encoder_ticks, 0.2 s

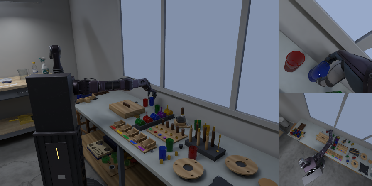R joints 78 71 -90 45 71 -48 41, 476 -663 101, 0 0 -100, 56 -83 0, 41, tips 13 12 105, 20 66 105, 5 65 105, -8 33 49, -18 33 44. Torso joints 640. Base. Camera -1280 -494 732, 95 -3 -31, -4 -100 -2
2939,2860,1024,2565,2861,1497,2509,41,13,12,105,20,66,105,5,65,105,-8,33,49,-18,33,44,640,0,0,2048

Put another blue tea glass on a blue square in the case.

3010,2885,1049,2623,2823,1413,2492,26,14,28,102,19,58,104,5,57,103,-9,34,48,-18,34,43,640,0,0,2048
